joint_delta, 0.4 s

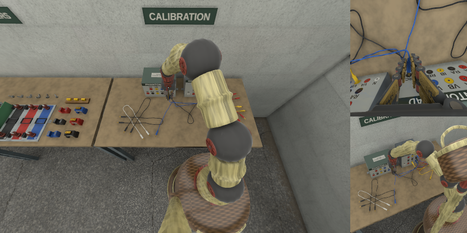R joints -16 28 26 85 -3 38 33, 639 167 113, 5 -2 -100, 25 97 -1, 10. Torso joints 273. Base. Camera 43 188 925, 46 -5 -88, -10 -100 0

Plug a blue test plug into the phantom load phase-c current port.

R488563504451505470422490 B500500500
